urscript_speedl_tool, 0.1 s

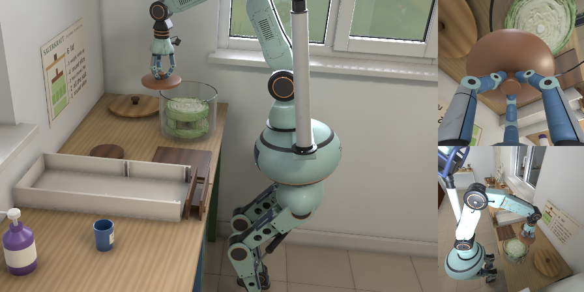R -189 691 1871, 0 100 -2, 37 -1 -93, 18, tips 0 -16 146, 13 7 146, -16 10 147. Base. Camera 924, 2 47 88, 100 -5 0

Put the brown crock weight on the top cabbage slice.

speedl(in_tool([0.238, 0.071, 0.023, 0.00, 0.00, 0.00]), a=5)
rq_move(250)
set_thumb([0.000, 0.000, 0.000])
set_index([0.000, 0.000, 0.000])
set_middle([0.000, 0.000, 0.000])
set_base([0.000, 0.000, 0.00])
